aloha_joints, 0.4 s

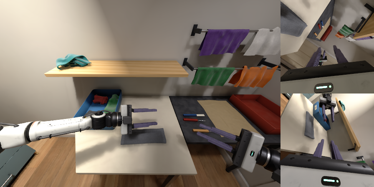R joints 116 114 -146 121 164 -31 14, 392 -281 180, 66 72 -22, 53 -23 82, 29. L joints 66 42 -94 104 -2 13 18, 459 -71 192, 21 -96 -16, 68 2 73, 54. Torso joints 394. Base. Head 0 38. Camera 157 0 576, 79 0 -61, 0 -100 0
[1.145, 0.733, -1.635, 1.821, -0.034, 0.224, 0.319, 0.42, 2.022, 1.995, -2.542, 2.105, 2.856, -0.539, 0.239, 0.23, 0.394, 0.000, 0.000, 0.000, -0.002, 0.659]

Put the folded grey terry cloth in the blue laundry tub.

[1.160, 0.709, -1.646, 1.785, -0.109, 0.259, 0.244, 0.42, 2.039, 2.025, -2.556, 2.099, 2.860, -0.566, 0.209, 0.23, 0.394, 0.000, 0.000, 0.000, -0.003, 0.659]
